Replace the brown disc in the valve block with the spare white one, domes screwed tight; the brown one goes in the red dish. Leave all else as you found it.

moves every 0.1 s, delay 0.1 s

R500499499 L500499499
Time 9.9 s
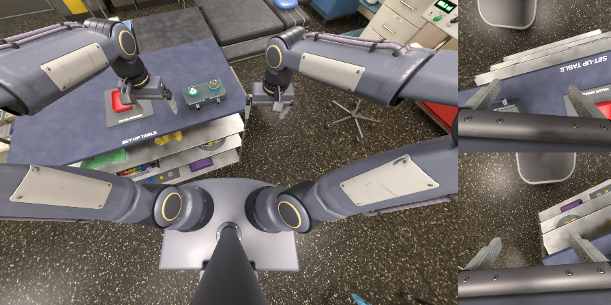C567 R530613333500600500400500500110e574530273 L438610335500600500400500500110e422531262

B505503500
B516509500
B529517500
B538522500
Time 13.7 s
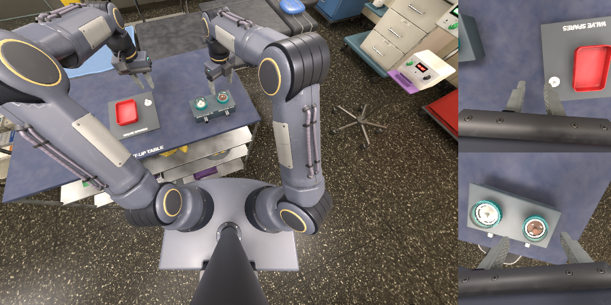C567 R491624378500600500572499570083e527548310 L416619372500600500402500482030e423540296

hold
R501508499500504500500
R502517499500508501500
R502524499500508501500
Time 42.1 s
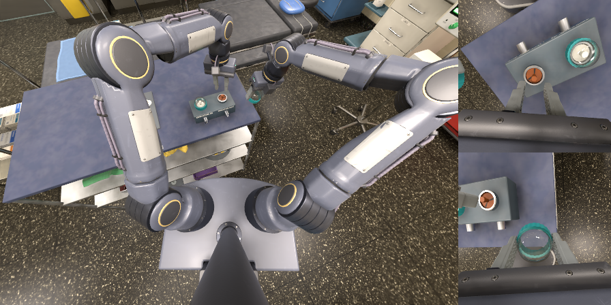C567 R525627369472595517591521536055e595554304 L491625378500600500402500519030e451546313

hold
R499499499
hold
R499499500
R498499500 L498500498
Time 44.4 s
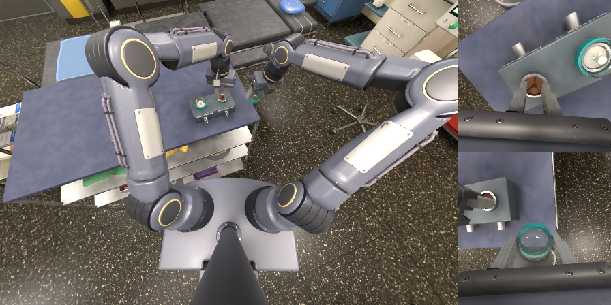C567 R525627369472595517591521535055e595554304 L491637378500600500402500519016e452549316

hold
hold
L500499499500500500497
L500499499500500500504
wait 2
L499485499
L497471499
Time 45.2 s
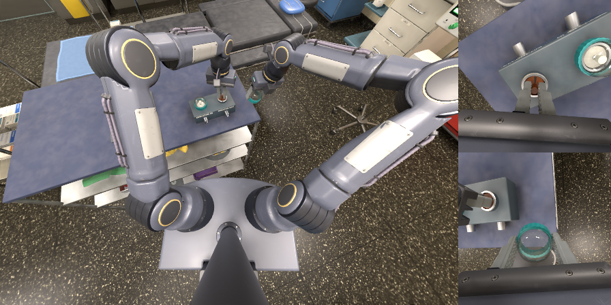C567 R525627369472595517591521535055e595554304 L491637378500600500402500519011e452549316

L485465498501498500500
L469470496500495500500
L455482494500492500500
L449493493500491500500
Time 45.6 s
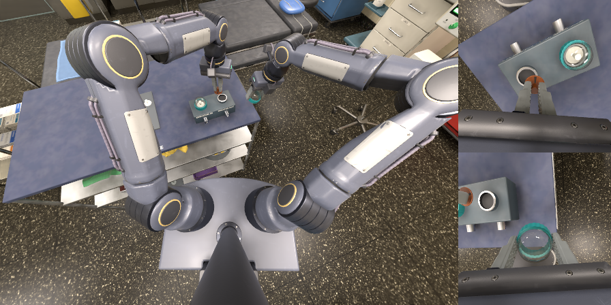C567 R525627369472595517591521535055e595554304 L485625377500600500401500516011e448545311

L446499493500490500500
L446500493500490500500
R500499499 L444500493500490500500
L447499493500491500500
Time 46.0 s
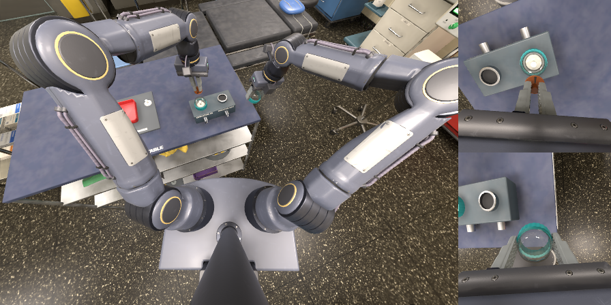C567 R525627369472595517591521535055e595554304 L463623374500600501400500502011e437540304

L445499493500490500500
L446499493500490500500
L445500493500490501500
L446500494500491501500
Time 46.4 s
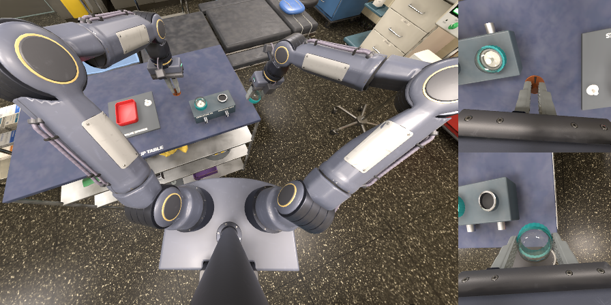C567 R525627369472595517591521535055e595554304 L441623372501600501401501488011e429539298

R500499499 L447500494500491500500
L448500493500490500500
L447503493500490500500
L446506493500491501500
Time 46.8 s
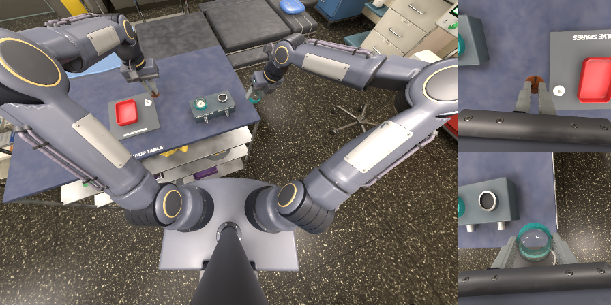C567 R525627369472595517591521535055e595554304 L418624369501600500403501474011e423539294

L448510493500494501500
L450514493500497500500
L450517494
L452519494
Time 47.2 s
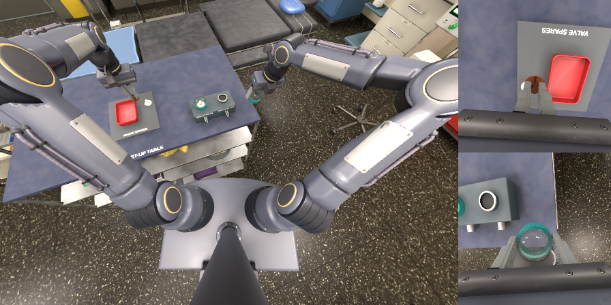C567 R525627369472595517591521535055e595554304 L396628366500600500406500465011e417542295

L462517495
L471513496
L486506498
L495501498
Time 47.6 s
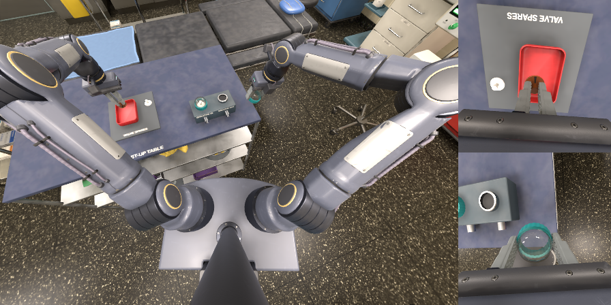C567 R525627369472595517591521535055e595554304 L380635364501600500406501465011e412547298

hold
hold
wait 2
L502499500
hold
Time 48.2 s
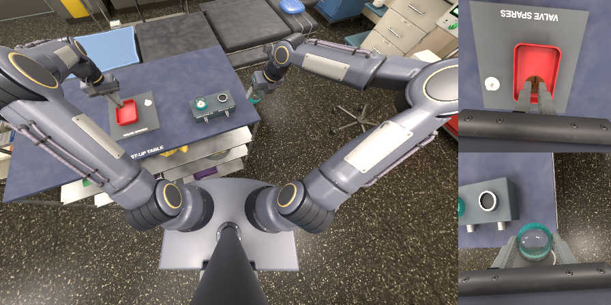C567 R525627369472595517591521535055e595554304 L378636364500600500406500465011e411548299

L502499499
hold
L501499499
hold
L500506499
L500518499
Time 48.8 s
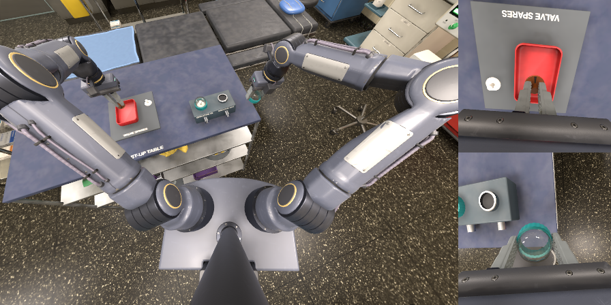C567 R525627369472595517591521535055e595554304 L379636364500600500406500465011e411548299

L501526499
L501525499
L500519499
L500514499
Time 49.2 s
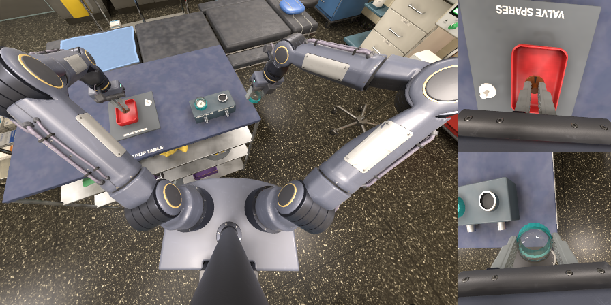C567 R525627369472595517591521535055e595554304 L379645364500600500406500465011e410550301

L501509499
hold
hold
hold
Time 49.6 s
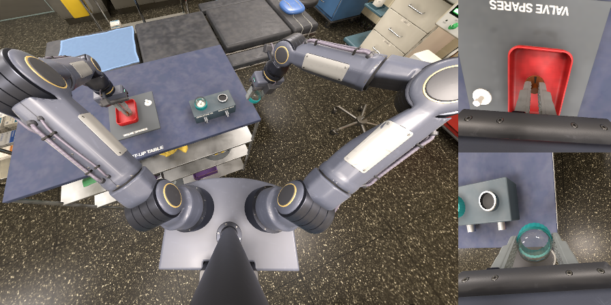C567 R525627369472595517591521535055e595554304 L379649364500600500406500465011e409552303

L500499499500500500519
hold
hold
hold
hold
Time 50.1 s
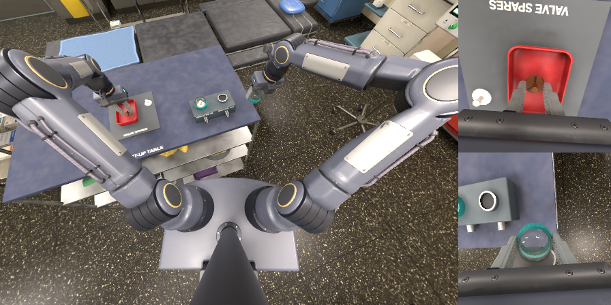C567 R525627369472595517591521535055e595554304 L379649364500600500406500465030e409552303

hold
L501491499
L501478499
L508471505500501500500
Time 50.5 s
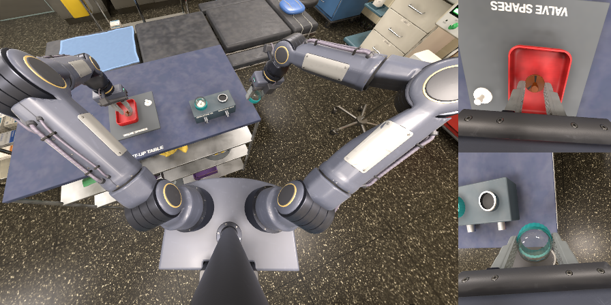C567 R525627369472595517591521535055e595554304 L379647364500600500406500465030e410551302

L520475516500503500500
L532485527500505500500
L538494532500506500500
L535500528500506500500
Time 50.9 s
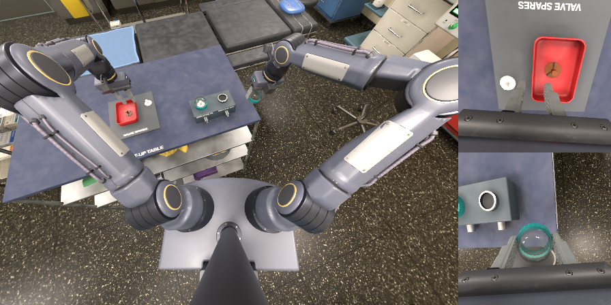C567 R525627369472595517591521535055e595554304 L388639372500600500405500470030e413550303

L528501522500505500500
L519500515500503500500
hold
hold
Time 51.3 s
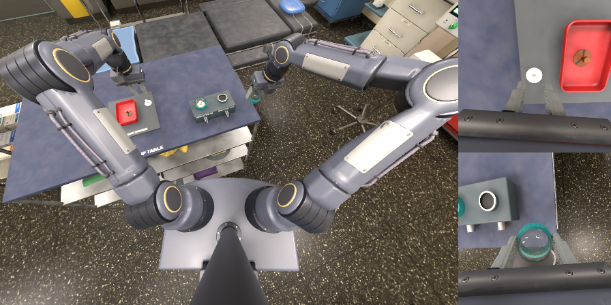C567 R525627369472595517591521535055e595554304 L398639381500600500403500475030e417553310

hold
hold
hold
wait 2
L499510498
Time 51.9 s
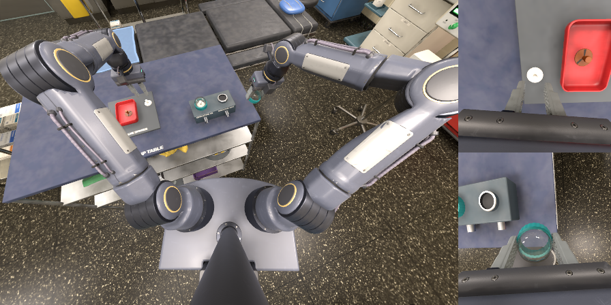C567 R525627369472595517591521535055e595554304 L398639381500600500403500475030e417553310

L499520498
L500522498
L500516499
L501513499
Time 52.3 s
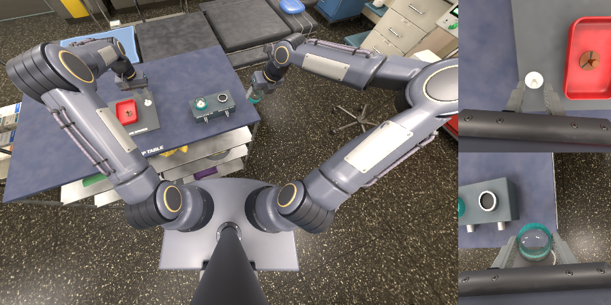C567 R525627369472595517591521535055e595554304 L398646381500600500403500475030e417555312

L500511499
L500506499
hold
hold
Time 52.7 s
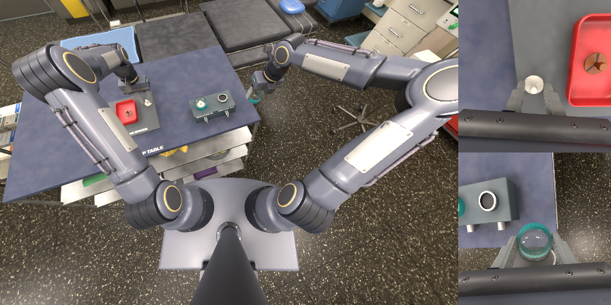C567 R525627369472595517591521535055e595554304 L398650381500600500403500475030e416556313

L501499499501500500479
hold
hold
hold
hold
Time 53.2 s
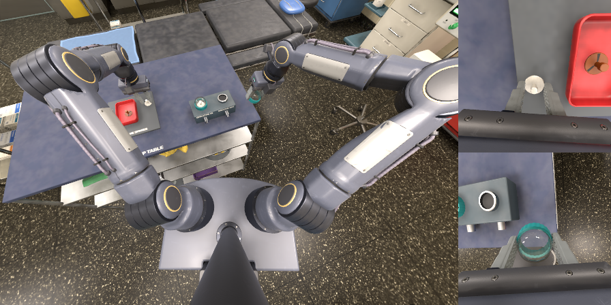C567 R525627369472595517591521535055e595554304 L398650381500600501403501475030e416556313

hold
L500499499500500500496
hold
L500497499
L500484499
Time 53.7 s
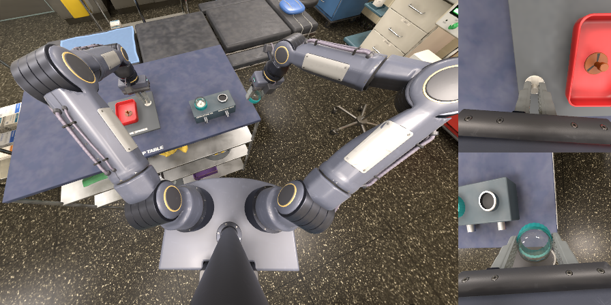C567 R525627369472595517591521535055e595554304 L398650381500600500403501475011e416556313

L502469499
L512459499
L525458498
L539464497
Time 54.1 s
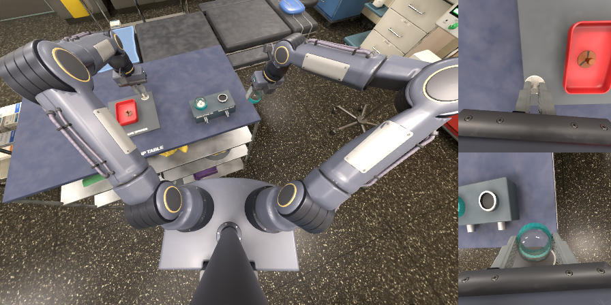C567 R525627369472595517591521535055e595554304 L401638381500600501403501475011e418552310

L549474496
L554480497
L554483497499501500500
L555486496499503500500e515494498
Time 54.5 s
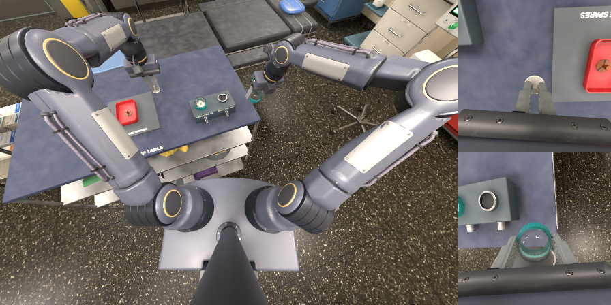C567 R525627369472595517591521535055e595554304 L421627380500600500403500475011e425545305

L556490496500506500500
L556493496500509500500
L557495497500511499500
L557498497500512499500
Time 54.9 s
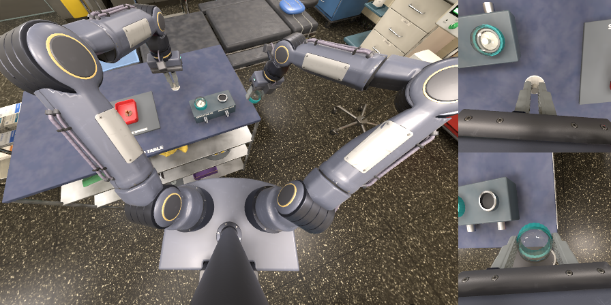C567 R525627369472595517591521535055e595554304 L445623379500600500401500485011e432542304

L556499496500512500500
L558499496500512500500
L556499496500511500500
L555500497501511499500
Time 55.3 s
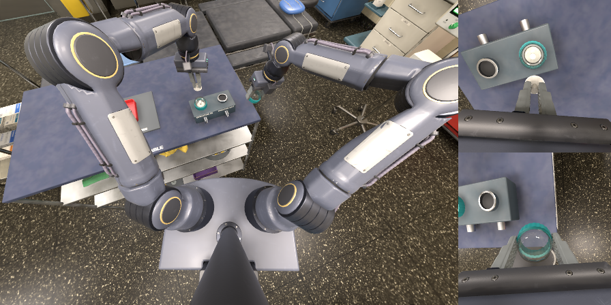C567 R525627369472595517591521535055e595554304 L468623378500600500400500503011e440542307

L553501497501511499500
L543507497500510500500
L530515498500507500500
L516522498
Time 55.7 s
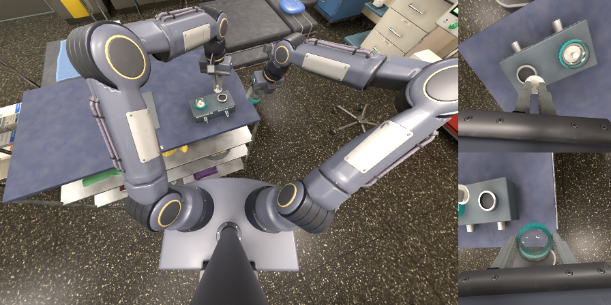C567 R525627369472595517591521535055e595554304 L488625378500600500402500517011e450545311

L506522498
L501514499
L499504499
L499500499
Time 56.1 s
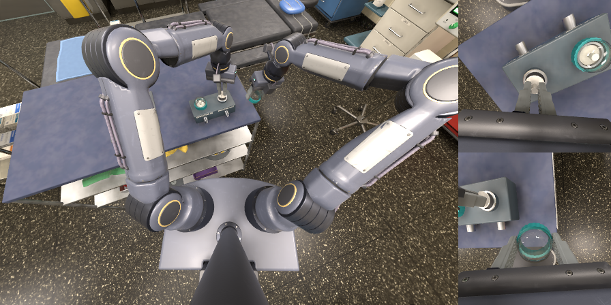C567 R525627369472595517591521535055e595554304 L491632378500600500402500519011e453547314

hold
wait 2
L499502499
L499504498
L499506498
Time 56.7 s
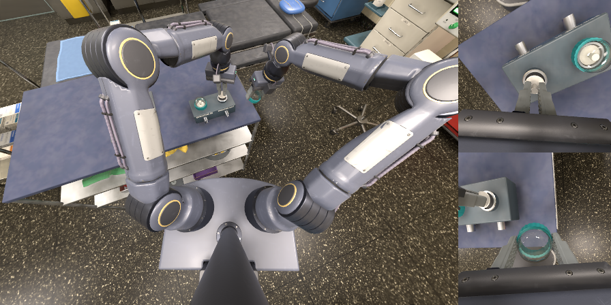C567 R525627369472595517591521535055e595554304 L491633378500600500402500519011e453547314

L499507499
L499508500
L500507499
hold
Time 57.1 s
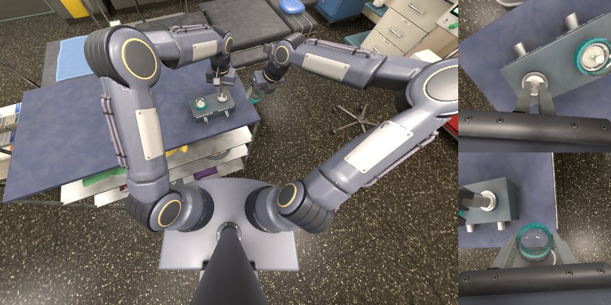C567 R525627369472595517591521535055e595554304 L491636378500600500402500519011e453548315

L499501499
hold
hold
L500500499500501500519
hold
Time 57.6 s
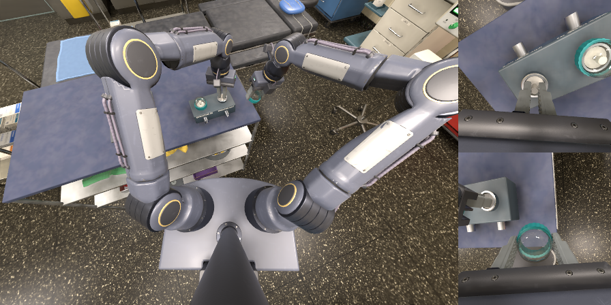C567 R525627369472595517591521535055e595554304 L491637378500600500402500519011e453548315

L500500499500500500500
hold
L499499499
hold
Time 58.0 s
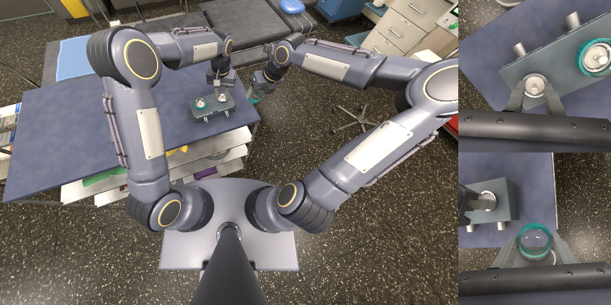C567 R525627369472595517591521535055e595554304 L491637378500600500402500519030e453549316

L499492499
L499480499
L498471499
L494468498
